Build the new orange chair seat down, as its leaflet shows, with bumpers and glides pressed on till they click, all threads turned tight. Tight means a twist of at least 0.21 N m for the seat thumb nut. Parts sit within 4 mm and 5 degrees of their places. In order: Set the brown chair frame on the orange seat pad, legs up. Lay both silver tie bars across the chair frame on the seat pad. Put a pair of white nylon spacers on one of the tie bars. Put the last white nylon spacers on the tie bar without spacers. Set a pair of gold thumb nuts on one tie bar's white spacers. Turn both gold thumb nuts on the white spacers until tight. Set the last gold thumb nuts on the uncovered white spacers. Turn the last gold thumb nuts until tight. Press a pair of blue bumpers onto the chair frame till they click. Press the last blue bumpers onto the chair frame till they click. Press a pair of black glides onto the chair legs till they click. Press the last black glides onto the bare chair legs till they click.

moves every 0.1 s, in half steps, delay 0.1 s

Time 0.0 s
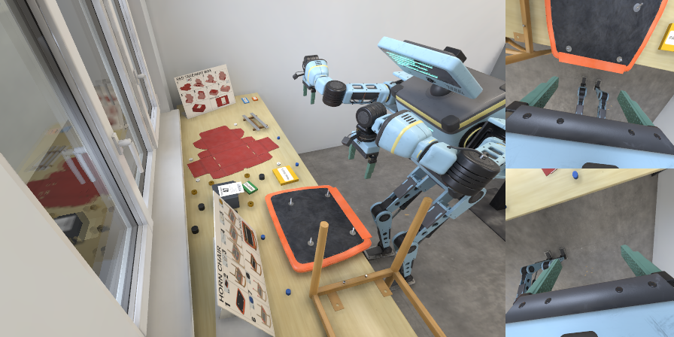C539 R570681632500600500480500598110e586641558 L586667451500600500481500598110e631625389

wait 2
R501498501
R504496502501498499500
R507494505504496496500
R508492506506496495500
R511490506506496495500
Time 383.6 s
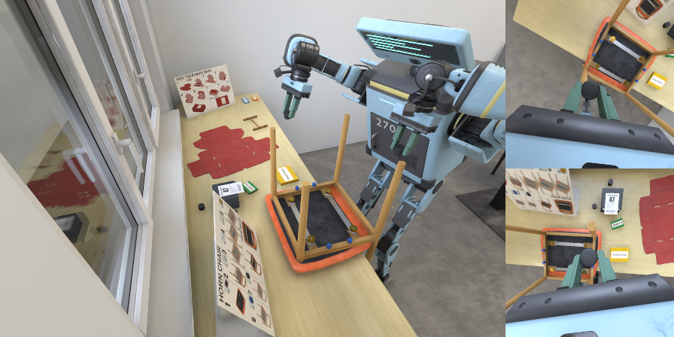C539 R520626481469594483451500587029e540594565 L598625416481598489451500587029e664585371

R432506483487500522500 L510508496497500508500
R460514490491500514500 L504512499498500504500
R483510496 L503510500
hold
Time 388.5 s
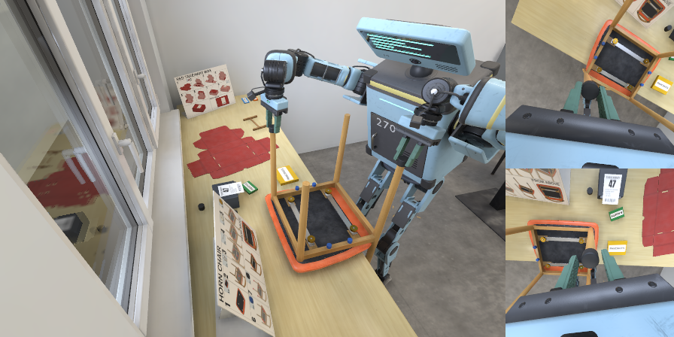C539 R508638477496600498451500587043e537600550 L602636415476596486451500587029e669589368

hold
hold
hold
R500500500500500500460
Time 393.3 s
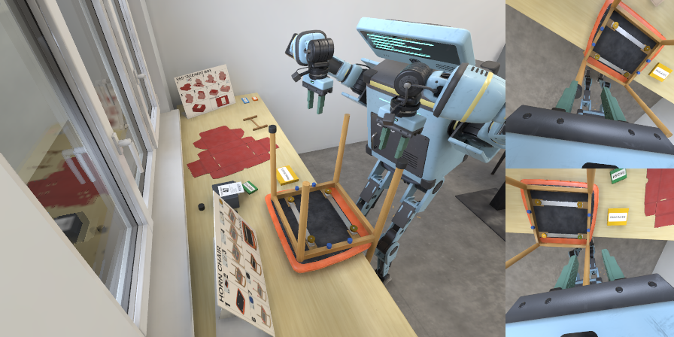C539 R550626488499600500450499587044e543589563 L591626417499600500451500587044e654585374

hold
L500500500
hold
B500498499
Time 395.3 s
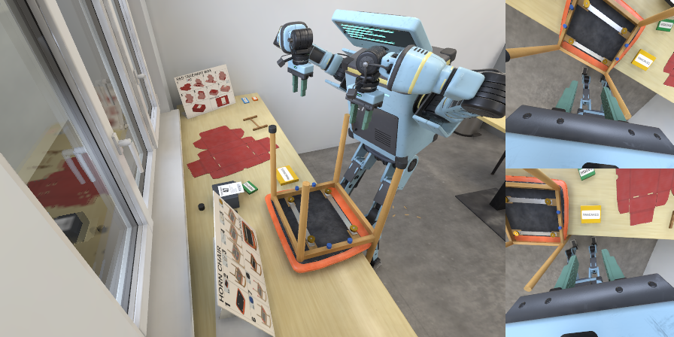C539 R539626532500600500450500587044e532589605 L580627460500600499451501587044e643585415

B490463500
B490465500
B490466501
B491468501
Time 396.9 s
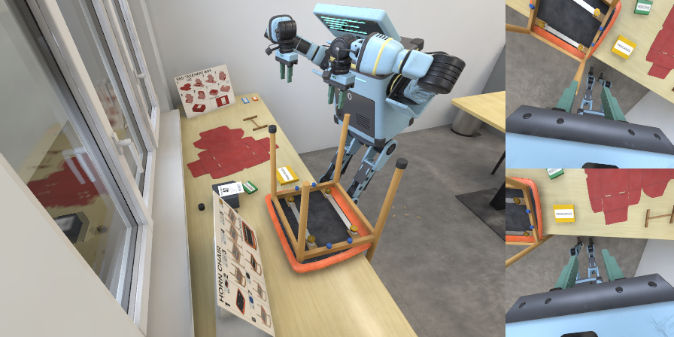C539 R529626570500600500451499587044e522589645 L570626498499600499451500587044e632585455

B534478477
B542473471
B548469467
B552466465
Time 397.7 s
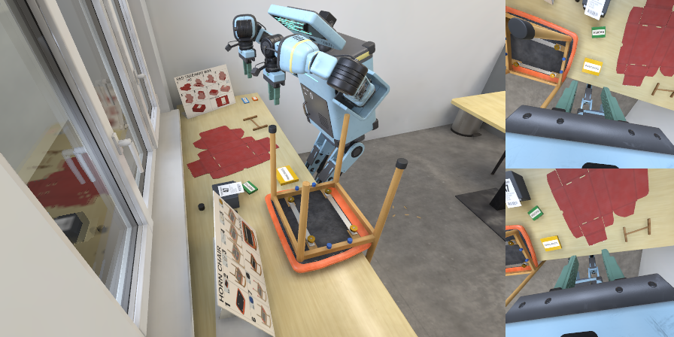C539 R481627595500600500468500595044e491589668 L508627518500600499468501595044e566585462

B540474473
B532480478
B523486484
B512493491
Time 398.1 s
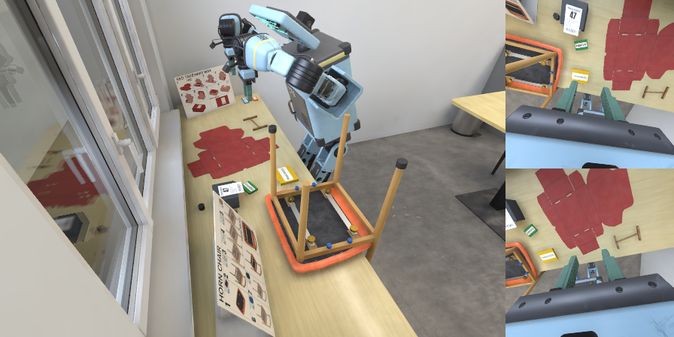C539 R463627609500600500475500597044e477589682 L483627529500600499476501597044e535585470

hold
hold
hold
hold
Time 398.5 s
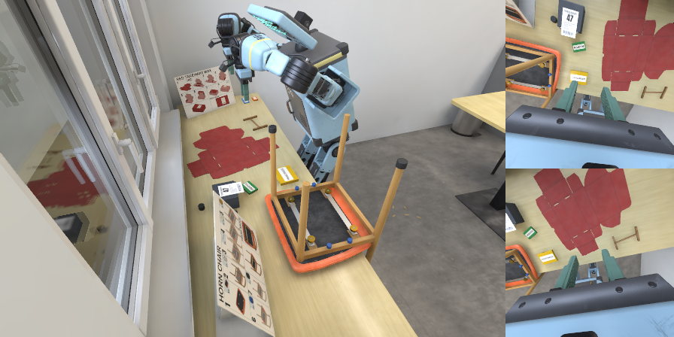C539 R463626610500600500476500597044e475589684 L482626530500600499477501597044e530585472

hold
hold
hold
hold
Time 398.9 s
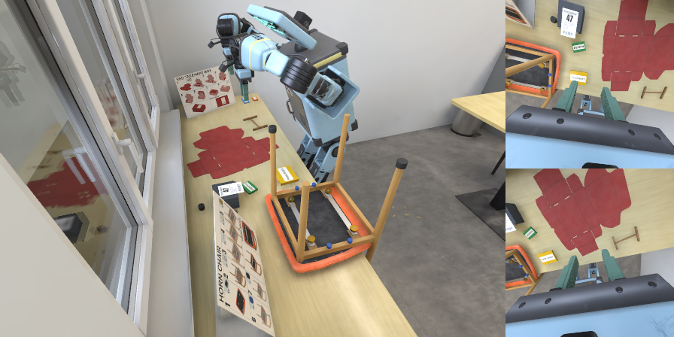C539 R462626610500600500476500597044e475589684 L482627530500600499477501597044e530585471

hold
hold
L495506486500508500506
L490514471500516500500
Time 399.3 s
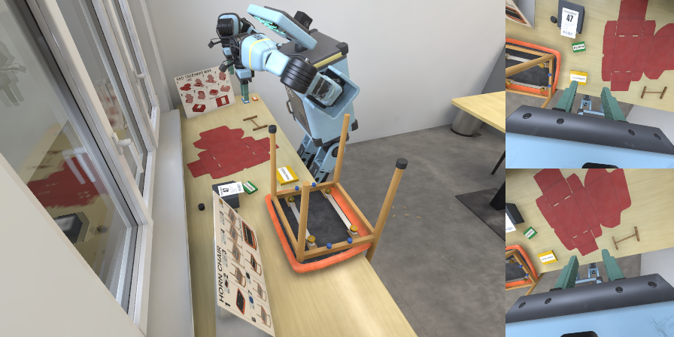C539 R462626610500600500476500597044e475589684 L482627530500600499478501597044e530585471

L487522455500526500500
L484528445500532500500
L481530442500534500500
L481530439500536500500
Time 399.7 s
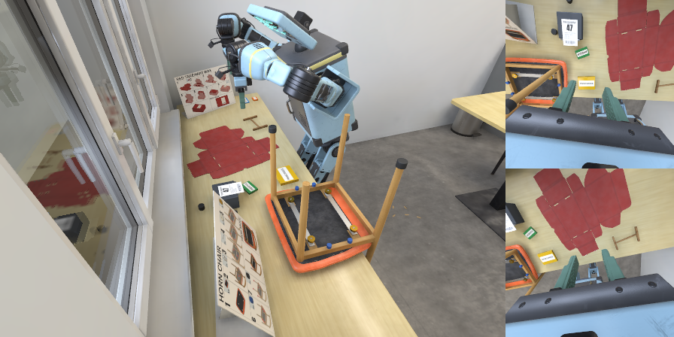C539 R462626610500600500476500597044e475589684 L478632520500600500498500600050e531590467

L481530439500536500500
L481530439500536500500e513526481
L481530439500536500500e514522482
L481530439500536500500
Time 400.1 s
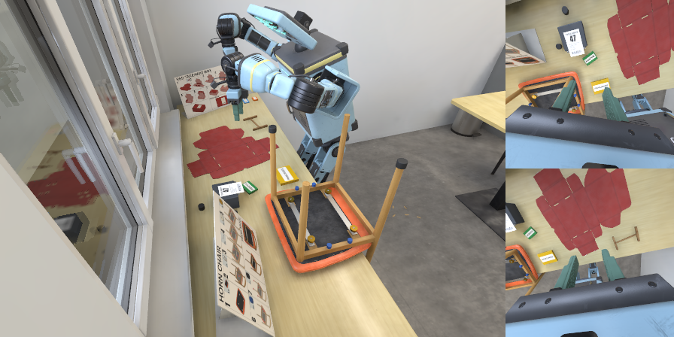C539 R462626610500600500476500597044e475589684 L474638506500600500525500597050e534598461

L481530439499536501500
L481530439499538501500
L481534439500538500500
L482540441500536500500
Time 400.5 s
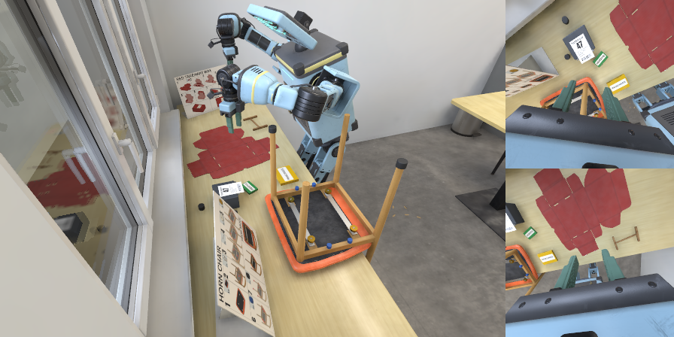C539 R462626610500600500476500597044e475589684 L470645493500600500551500586050e537604458

L482550444500536500500
L484558445499536501500
L483572448499536501500e508526491
L486582451499536499500e500526494
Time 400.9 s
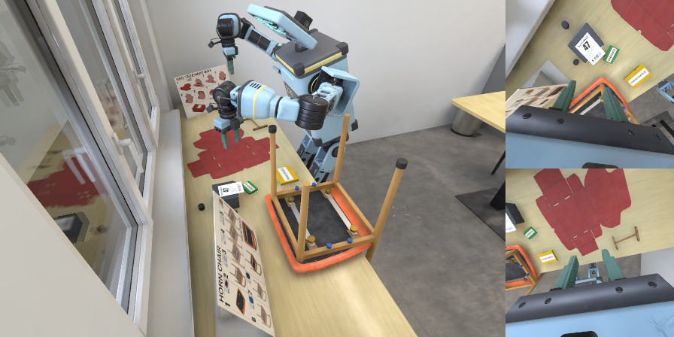C539 R462626610500600500476500597044e475589684 L466656481499600500573500569050e539610455

L487590458499534499500e500534494
L488596462500530500500e500540494
L491602468500526500500e497538497
L493602474499524501500e496536498
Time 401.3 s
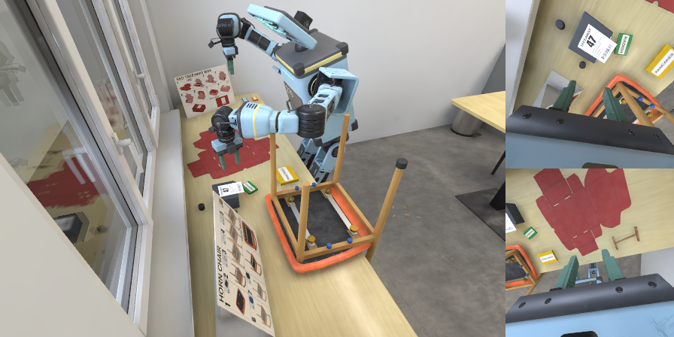C539 R462626610500600500476500597044e475589684 L463677472501600500587499549050e538617454

L493600477500524503500e493536501
L494602478501524501500e490538504
L493600480500522500500
L494600481500520500500
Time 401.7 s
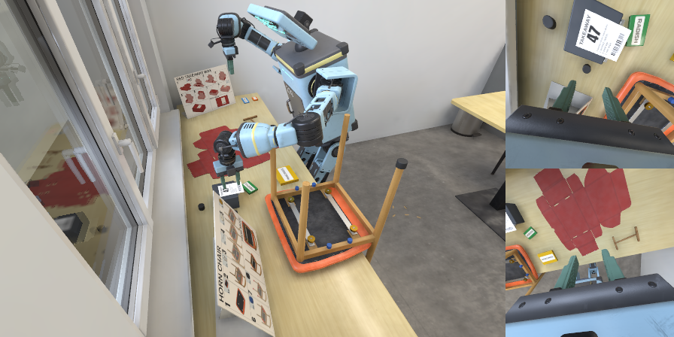C539 R462626610500600500476500597044e476588684 L462699467500600500595500533050e536625454

L495592486499516501500
L496582490499510501500
L499562496
L500544497500502500500e490514506
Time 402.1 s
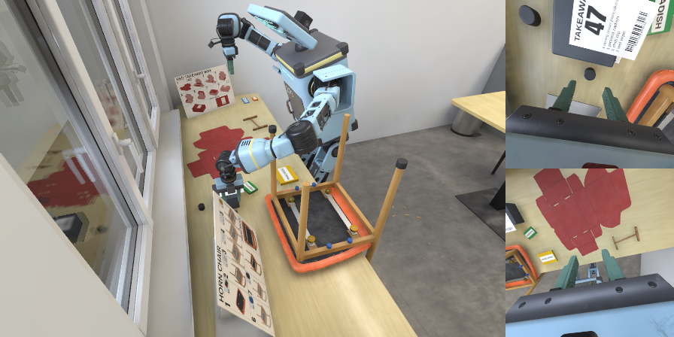C539 R462626610500600500476500597044e475588684 L461719464500600500597500523050e533635457

L500522500
hold
hold
hold
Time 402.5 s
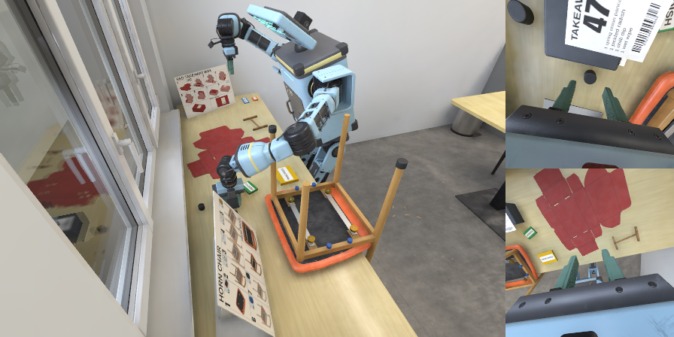C539 R462626610500600500476500597044e475589684 L461723464500600500598500522050e531637458

L500522500
L500544500
L503554500
L501550501501500501500
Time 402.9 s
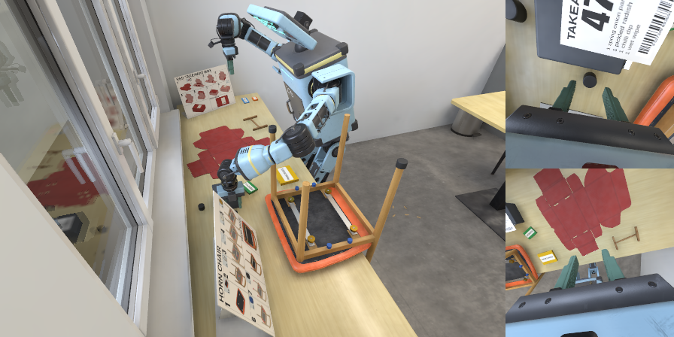C539 R462626610500600500476500597044e475589684 L461729464500600500598500522050e530639459

L500544500
L500534500
L500518500
L500506500
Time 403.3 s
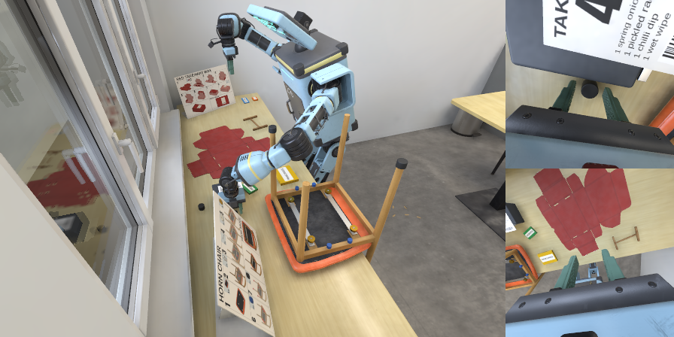C539 R462626610500600500476500597044e475589684 L461737464500600501598500522050e528644461

hold
hold
L500502500500498500460
L501506499499498499460
L500504500497500500460
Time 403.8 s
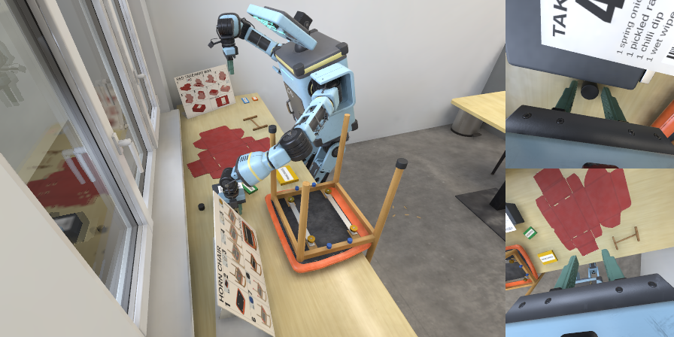C539 R462626610500600500476500597044e475589684 L461738464500600500597500523037e528645461

L500502500499500501470
hold
hold
L500478500
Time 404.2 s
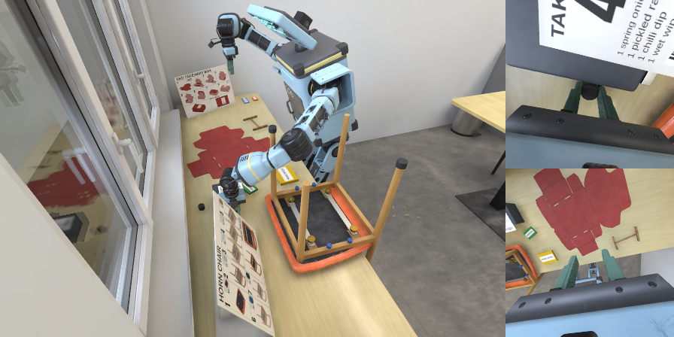C539 R462626610500600500476500597044e475589684 L461738464500600499597501523029e528645461

L500454500e508470488
L499436499e509462486
L500430500e512464487
L500420500e516462485
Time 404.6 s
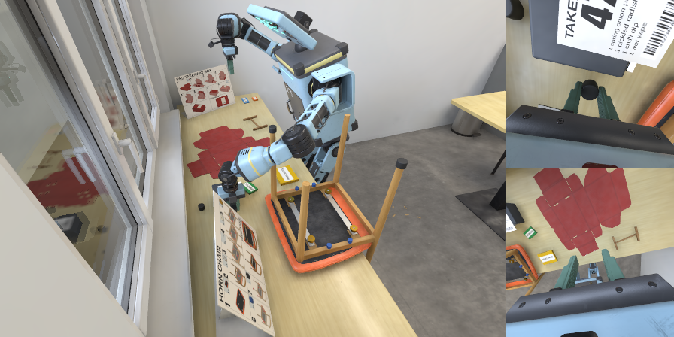C539 R462626610500600500476500597044e475589684 L461728463499600499597501523029e530640459

L500410500e516460485
L499400499e516458485
L500396500e516458488
L500394500e516456491
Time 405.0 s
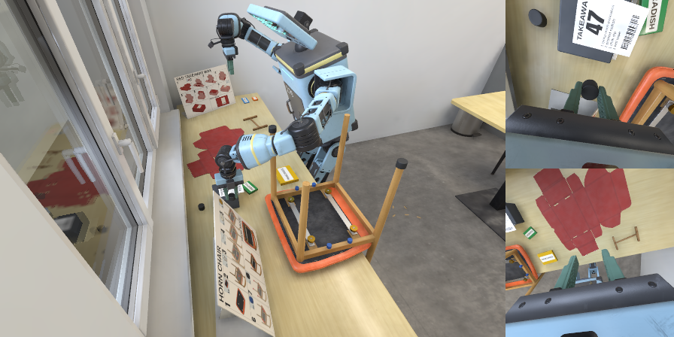C539 R462627610500600500476500597044e475589684 L461708463499600499597501523029e534631455

L499392501
L501396504501496499500
L502396511501492499500
L506400524500482500500
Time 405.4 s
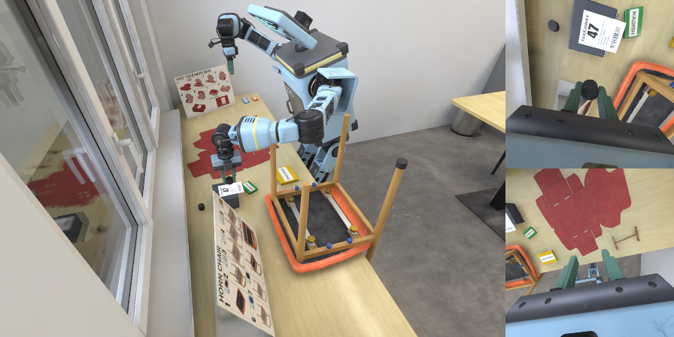C539 R462626610500600500476500597044e475589684 L461684464499600500597501525029e538622454

L510410539499474499500e507462502
L515428548500468497500e503468503
L517446552501464499500e503472503
L515458553500464500500e498480504
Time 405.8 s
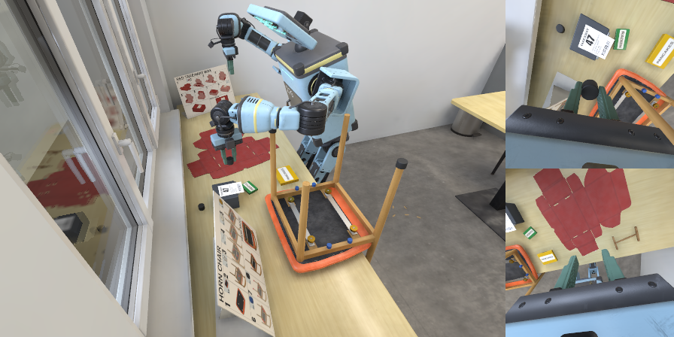C539 R462626610500600500476500597044e475589684 L464666473500600500590500544029e539615454

L515460553500464500500e497480505
L516464555501464499500
L515462553501464499500
L515464553500464500500
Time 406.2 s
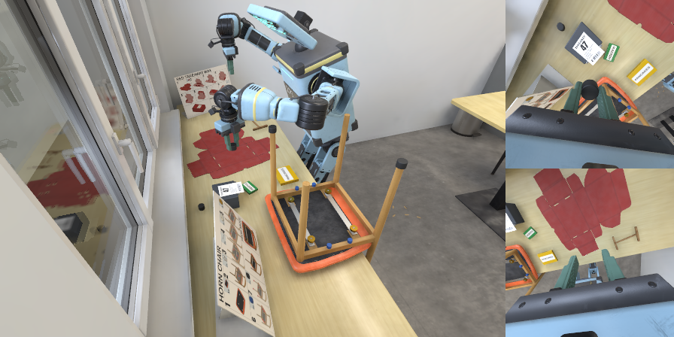C539 R462626610500600500476500597044e475588684 L468658485500600500574500567029e539610455

L517462552500462500500
L518462554501462499500
L516462555501464499500
L516462555500464500500
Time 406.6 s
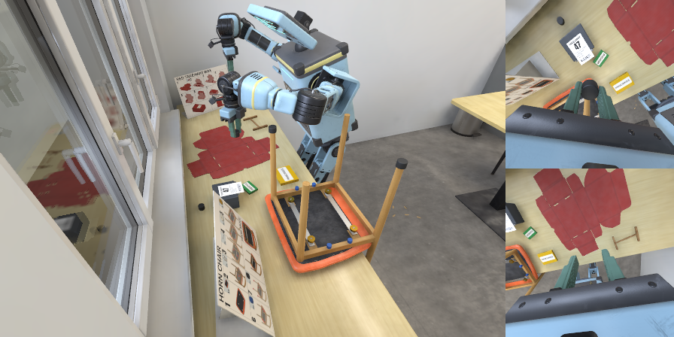C539 R462626610500600500476500597044e475589684 L471649496500600500553500585029e537606457

L516462555500464500500e489470515
L516462555500464500500e489466518
L517462552500462500500e488470516
Re503496500 L515460553500462500500e489466521
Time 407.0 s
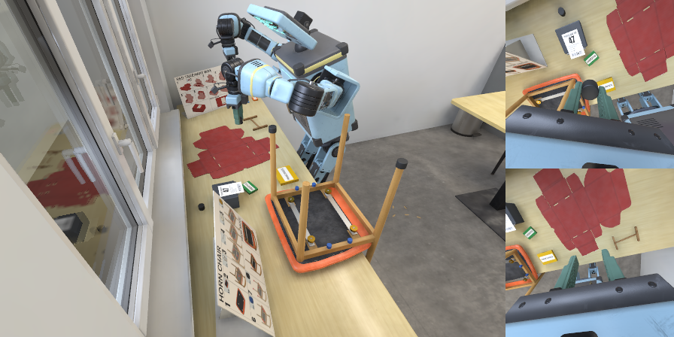C539 R462626610500600500476500597044e475589684 L475641508500600500527500596029e534600460

L516466555501464499500e486468523
L516464555501464499500e490468522
L517460552501464501500
L517466549500466500500
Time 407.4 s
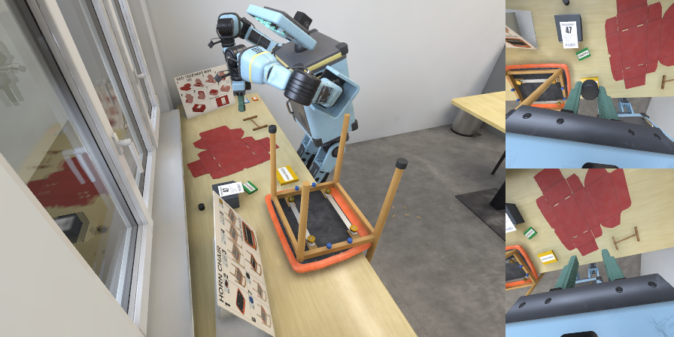C539 R462626610500600500476500597044e476588684 L479633520500600500499500600029e532593465

L514464546500468500500
L511476536501476499500
L507486523501484499500
L504492510
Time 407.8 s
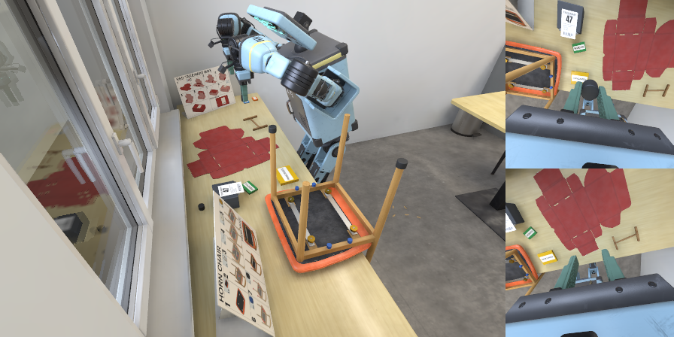C539 R462626610500600500476500597044e476588684 L481627529501600500479500598029e530586470

hold
hold
hold
B499501503
B496504513
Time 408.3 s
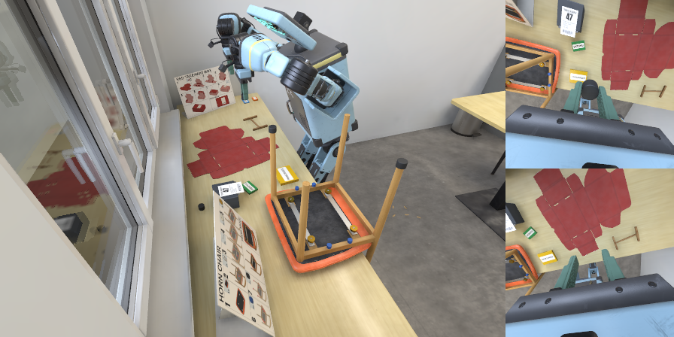C539 R462626610500600500476500597044e476588684 L482626530501600501477500597029e530586471

B491507528
B486511542
B482514554
B479516563
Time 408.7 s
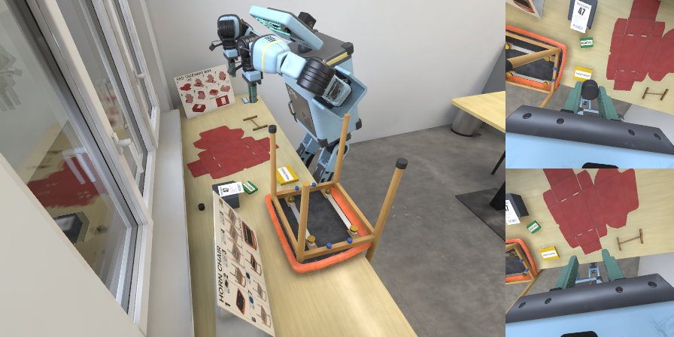C539 R466626598500600500467500594044e473588675 L493626520501600501467500595029e543586467

B477518569
B477519572
B477518572
L500500500 B477517569
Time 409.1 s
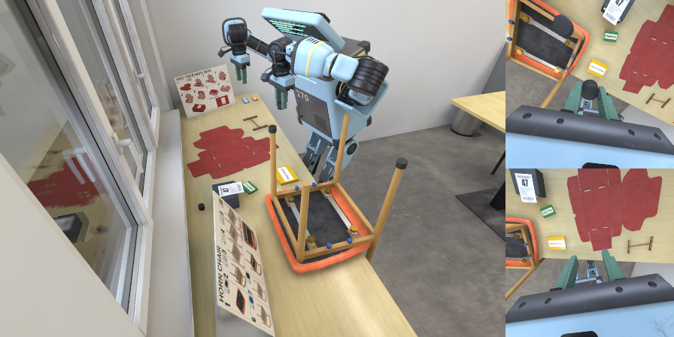C539 R479626571500600501448500585044e470588650 L522626501500600501448499586029e581586460

B479516563
B482514554
B486511543
B491507530
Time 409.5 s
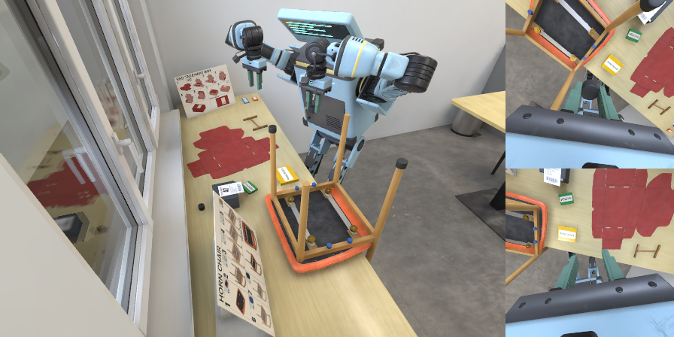C539 R495626552500600501433499574044e471588626 L550626490500600501434499575029e617586461

B496504515
B501503508
B506505514
B511511529
